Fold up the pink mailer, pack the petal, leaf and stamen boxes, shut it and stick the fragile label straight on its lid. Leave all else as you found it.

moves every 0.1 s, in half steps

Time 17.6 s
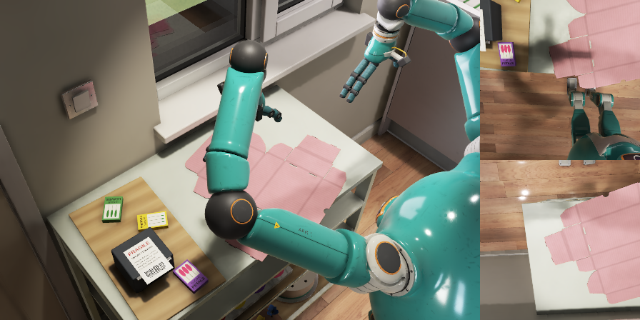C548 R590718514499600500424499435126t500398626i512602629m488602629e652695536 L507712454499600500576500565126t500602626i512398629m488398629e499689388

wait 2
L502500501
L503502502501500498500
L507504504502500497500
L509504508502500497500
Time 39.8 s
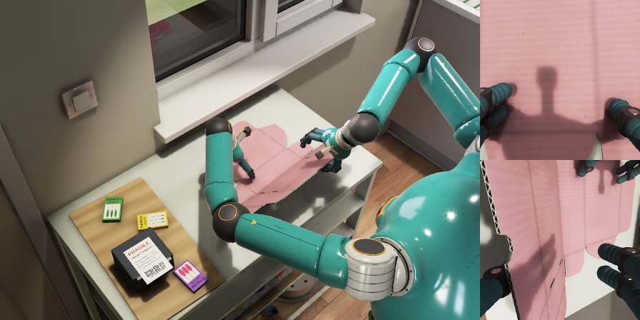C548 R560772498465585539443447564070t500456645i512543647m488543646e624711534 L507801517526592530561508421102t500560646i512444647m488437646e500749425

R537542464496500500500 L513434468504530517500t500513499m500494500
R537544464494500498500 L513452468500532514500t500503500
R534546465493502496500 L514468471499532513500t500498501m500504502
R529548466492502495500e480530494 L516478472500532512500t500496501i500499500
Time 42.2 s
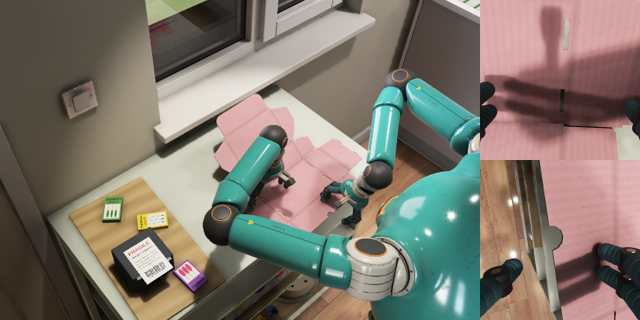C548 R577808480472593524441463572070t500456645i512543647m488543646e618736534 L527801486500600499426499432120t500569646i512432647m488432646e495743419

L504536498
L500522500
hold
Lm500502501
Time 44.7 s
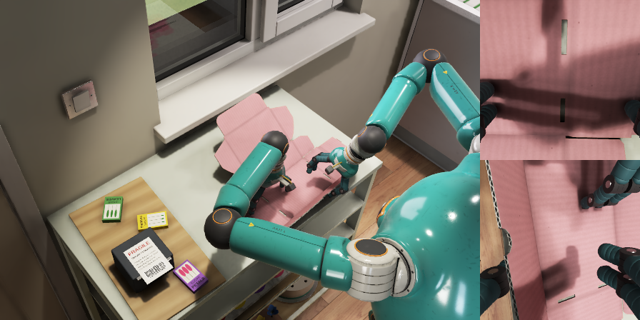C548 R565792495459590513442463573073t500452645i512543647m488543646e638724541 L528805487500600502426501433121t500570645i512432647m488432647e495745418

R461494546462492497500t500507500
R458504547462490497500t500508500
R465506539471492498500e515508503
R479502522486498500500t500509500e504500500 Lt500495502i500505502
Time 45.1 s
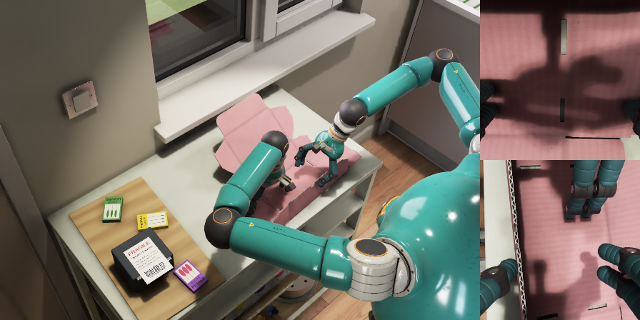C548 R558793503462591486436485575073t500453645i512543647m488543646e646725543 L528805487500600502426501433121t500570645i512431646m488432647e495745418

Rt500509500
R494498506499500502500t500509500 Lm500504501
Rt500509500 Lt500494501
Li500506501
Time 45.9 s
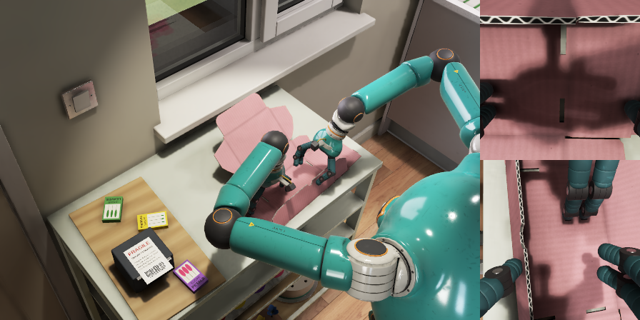C548 R558792503461591485436485575069t500457646i512542647m488542647e647725543 L527805487499600502426501433122t500570645i512431646m488431646e496745418

R566496490491498506500i500495500m500495500 Lt500493502
R579498489490498505500i500495500m500495500 Li500508503
R579500499491498506500i500495500m500495500 Lm500506502
R580508520491500511500t500501500i500499500m500499500
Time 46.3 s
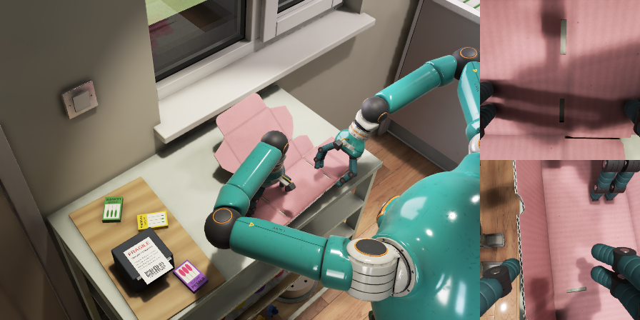C548 R574791501457588479436487575064t500455646i512536647m488536647e665724543 L527805487500600502426501433122t500570645i512431646m488431646e496745418

R578518541490502512500t500513499i500492499m500492499
R574524555489502514500t500526495i500483496m500483496 Li500509503
R551526557491500511500t500503500i500498500m500498500 Lt500492503m500506502
R506526549499500502500t500499501i500504501m500504501e512500496
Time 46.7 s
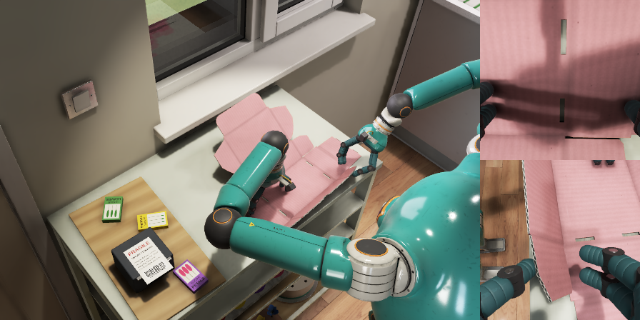C548 R590796511448581473438486577036t500471644i512525645m488525645e689723537 L527805487500600502426501433122t500570645i512431646m488432646e495745418

R469516542503498495500e467506514 Lm500506502
R452496538505496489500
R446482532508498484500t500501500
R438478519516500479500t500502500 Lt500491503
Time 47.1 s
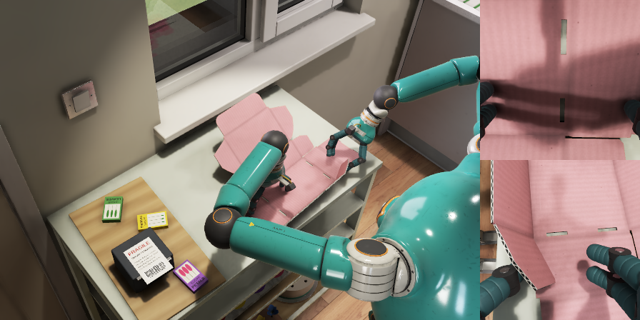C548 R582796519455586475436488575052t500464646i512533646m488533646e678724541 L527805487500600502426501433121t500570646i512431646m488432647e496745418

R435480498521500478500t500503500 Li500509503
R440486476521500478500
R450496459520500480500t500504499 Lt500491502i500510503m500507502
R464504446520500480500t500503499e401484498
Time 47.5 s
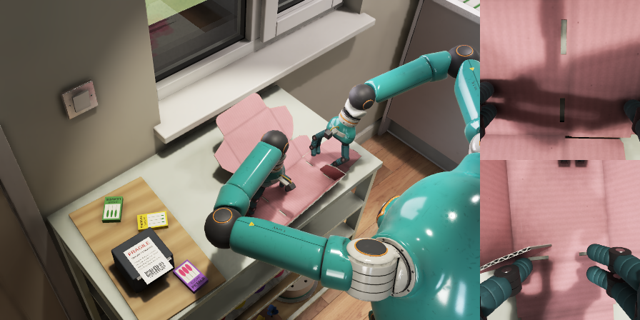C548 R570793515470595490433487573050t500466646i512533646m488533646e656722543 L527805487500600502426501433121t500570646i512431647m488432647e496745418

R477512443520500480500 Lt500490502
R490518449517500480500
R498508470509500487500
R498470511492500497500t500499500
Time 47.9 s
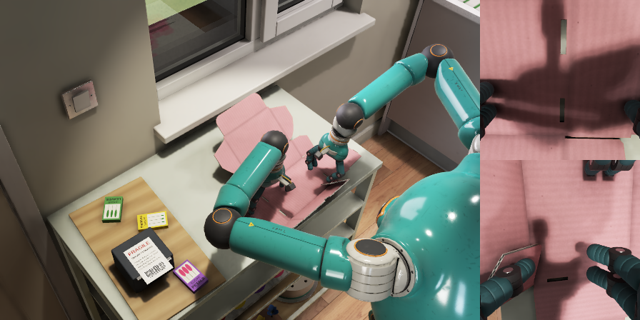C548 R567795505482598502431487572047t500468645i512533646m488533646e639720541 L527805487500600502426501433121t500570645i512431646m488431647e495745418

R497444546475498505500
R502448563469494511500t500498501 Li500511502
R508468569468490513500
R515490574466486512500 Lt500489503
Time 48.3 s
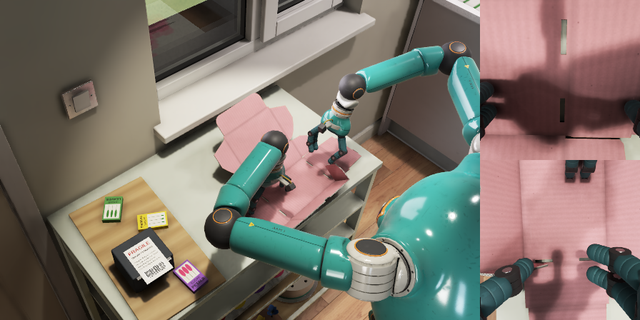C548 R568784516476595481429497570049t500466646i512533646m488533646e653720543 L527805487500600502426501433121t500570645i512431646m488432646e495745418

R521506578468482513500 Li500511503
R523514579470482514500 Lm500508502
R524514577471482512500e518536502 Lt500488503
R524514577469480511500e497534501
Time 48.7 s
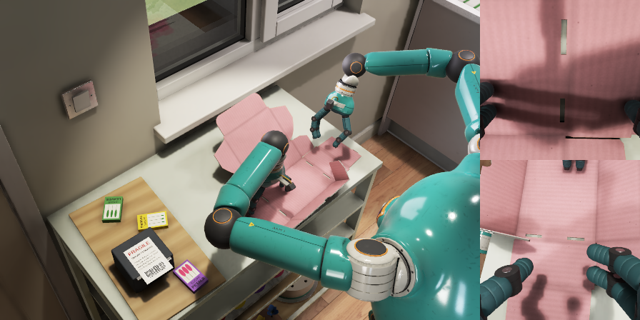C548 R573785532472585455420506560050t500466646i512533646m488533646e662728544 L527805487500600502426501433121t500570645i512432646m488432646e495745418

R518512564474484512500
R508508536487492506500
Li500512504
Lt500487503
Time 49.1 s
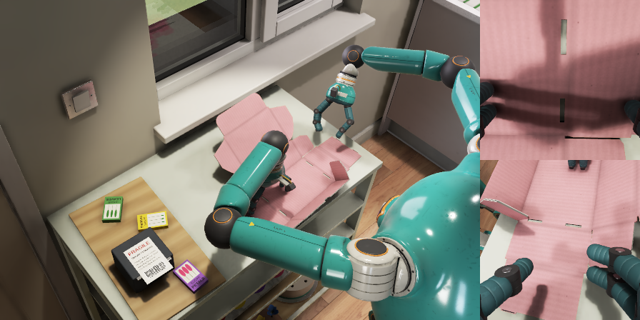C548 R576786540472577443416509553050t500466646i512533646m488533646e660732544 L527805487500600502426501433121t500570645i512431646m488432646e496745418

hold
R499502502500500500500
R498504503 Lm500508503
R501512524490494505500
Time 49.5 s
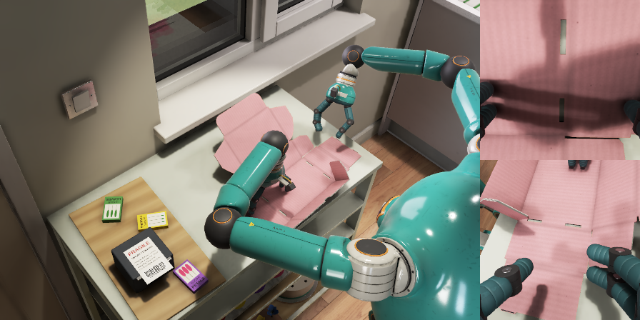C548 R576786541472577442415508552050t500466646i512533646m488533646e660732544 L527805487500600502426501433121t500570645i512431647m488432647e496745418

R505524551479488510500
R494542553481494514500 Li500513503m500509502
R475558539492502516500 Lt500487503
R460560517497504512500
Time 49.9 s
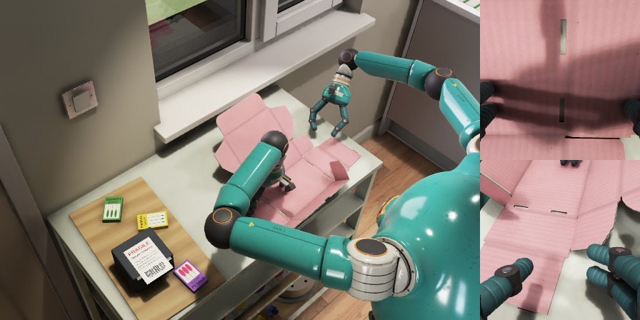C548 R573796550466567434413504549050t500466646i512533646m488533646e651742543 L527805487500600502426501433121t500570645i512431646m488432647e495745418

R452548498497502508500 Li500513503
R459522476498498499500 Li500514503
R471494460502496489500e489484502
R489478450504496483500e512466508
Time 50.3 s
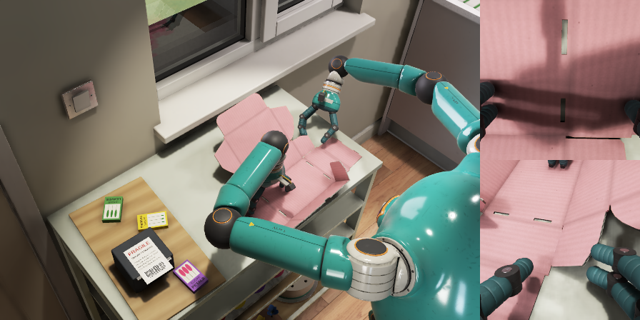C548 R566797545468568434413506549052t500466646i512537646m488533646e644745542 L528805487500600502425501434120t500570645i512433646m488433647e495745418

R508474443504500479500i500496501
R515480443511506476500i500493501 Lt500485503
R512490444519508474500i500492501 Lt500485504
R505500444522510474500i500491501 Lm500506503
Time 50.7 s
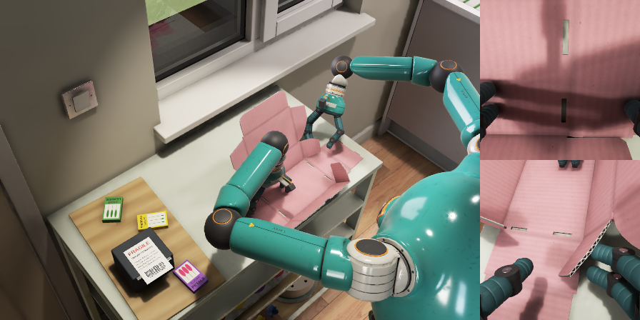C548 R569793534475579444418514556050t500466646i512534647m488533646e652736544 L528805487500600502424501435120t500570645i512433646m488433647e495745418

R499494454525514476500i500493500
R493494462525512476500 Lt500484504i500512504
R482494462525508476500i500496500 Li500511503m500506502
R464494460526502474500e427462491
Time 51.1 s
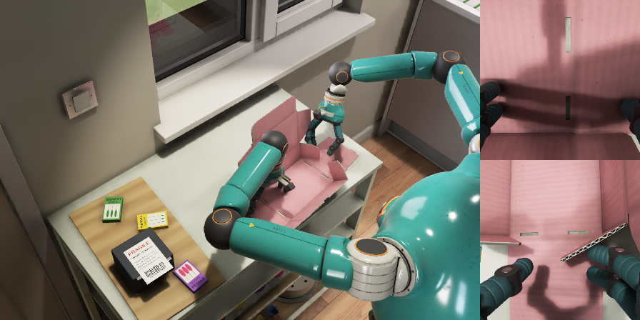C548 R569793528485592463428516568050t500466646i512533647m488533646e651728544 L527804487500600503426502433111t500567646i512438648m488438648e495745417

R448494462527496472500e401464484 Li500507502m500501501
R442500472527494470500 Lt500488502i500504501m500498500
R444510488524496473500 Lt500489502i500503502m500497500
R444516498521498478500i500501500 Lt500491501i500502501m500497499
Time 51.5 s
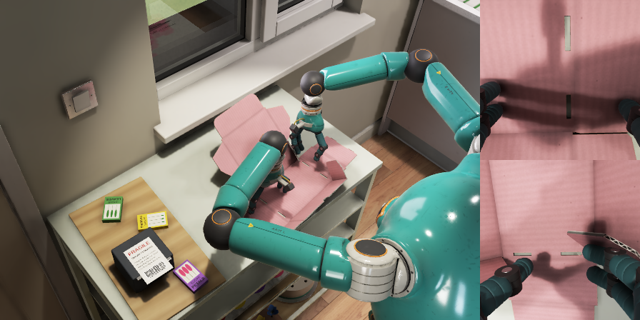C548 R557793522505598480430517569048t500466646i512529647m488533646e629723538 L527804487500600502426501433111t500565647i512437648m488437648e495745417

R453522503518498483500 Li500502501m500496499
R486506503507500497500i500503500 Lt500493501i500501501m500496499
R524482496492500512500 Lt500494502i500501501m500495499
R546470491486500522500i500504500 Lt500495502i500500501m500495499
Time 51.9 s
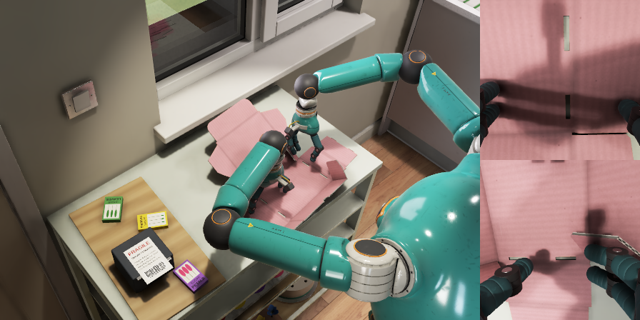C548 R557792521504598482430515569049t500466646i512531647m488533646e625722537 L527804487500600502426501433113t500565646i512436648m488433647e495745418

R549468486484502525500 Lt500496501i500499500
R545466479485502526500e599484523 Lt500496501i500498500m500499499
R542468472490502527500e593482514 Lt500497501i500497500
R527478480495502518500 Lt500498501i500496500m500501500
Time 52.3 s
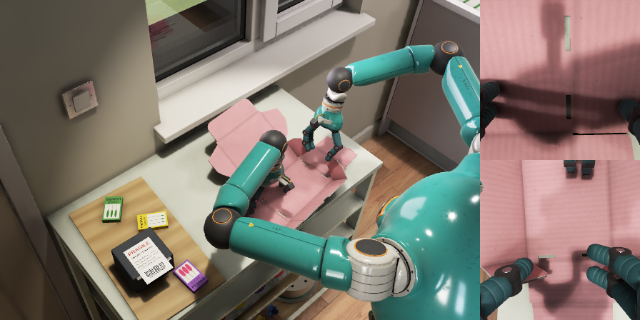C548 R567784516484595474428507569050t500466646i512533647m488533646e646719542 L527804487500600502425501433114t500565646i512436647m488432646e495745418

R510494492 Lt500499501i500495500
Lt500500501i500494499
R496502502498500499500 Li500493499
R498502503 Lt500501500i500492499
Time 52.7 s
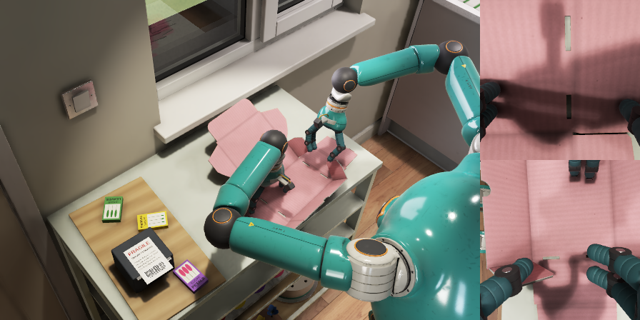C548 R567784515483595474429506570050t500466646i512533647m488533646e649718543 L527804487500600501425501433114t500566647i512437648m488432647e495745418

R499500509496500502500t500495500i500505500m500505500 Lt500502500i500491499
R504496524490496512500t500487500i500513500m500513500 Lt500503499i500490498
R509490541482494521500t500479500i500521500m500521500 Lt500504499i500490498
R506488554477492525500t500474500i500526500m500526500 Lt500504499i500493498
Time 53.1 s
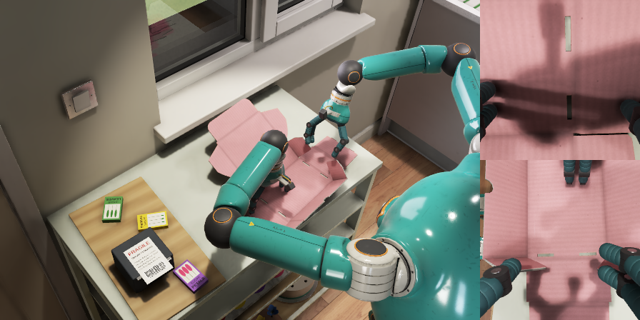C548 R568782521474589464426505567080t500451646i512548647m488548647e656721543 L527804487500600501425501434118t500567646i512431647m488432647e496745418

R501490558477492525500t500473500i500527500m500527500 Lt500505499
R501494558478494526500t500473496i500523497m500524497 Lt500504499
R507502556478492526500t500478492i500527490m500527490 Lt500504499i500498499
R513514554474490522500t500475485i500528485m500528485 Li500503500
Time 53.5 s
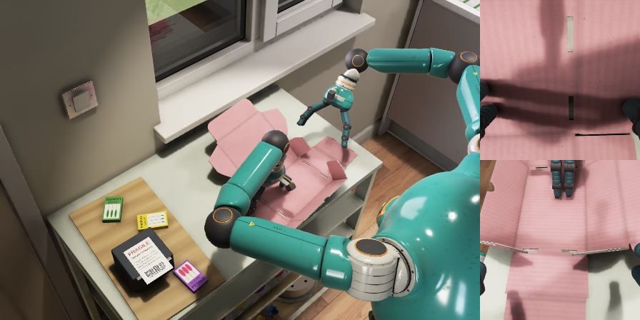C548 R569781533460575447421501561126t500419642i512580642m488580642e663728544 L528805487499600502425500434122t500569645i512427645m488433646e496745418

R519526548472488518500t500476483i500527485m500526485 Li500505501
R521536542472486518500t500483487i500517489m500517489e491548499 Lm500499500
R519546536474488519500t500491492 Li500503501m500499501
R513556528475490517500
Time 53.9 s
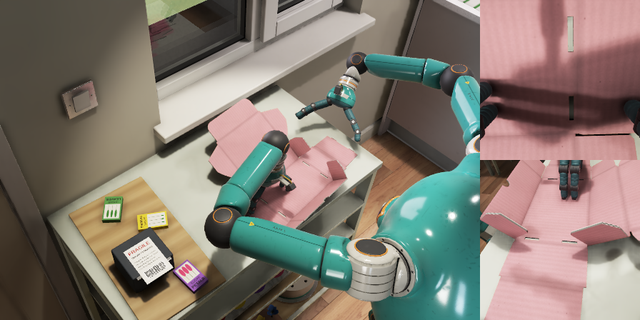C548 R574788541457556429415502553126t500399627i512601629m488600630e661740544 L528805487499600502425501434121t500570645i512430646m488433646e496745418

R505564515476490515500e464580489 Li500503501m500498501
R493570500478494512500e460590481 Lt500502500
R484570488482496510500e459588476 Li500503501
R472548477486496507500e457562477 Li500503501
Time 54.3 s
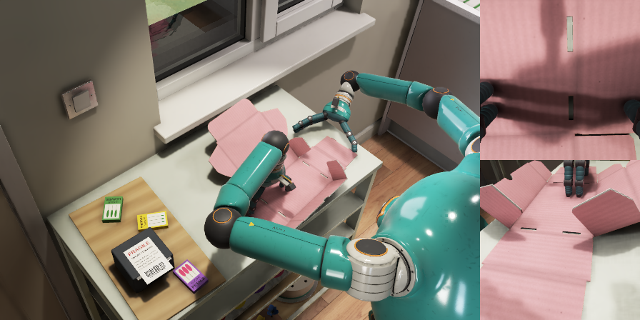C548 R572802539456540419413502548126t500398626i512601629m488600630e653758540 L528805487499600502425501434121t500570645i512431646m488433647e495745418

R463528469488496504500
R461510468493494503500 Li500503501m500498500
R465504466494494501500
R469498466496496502500
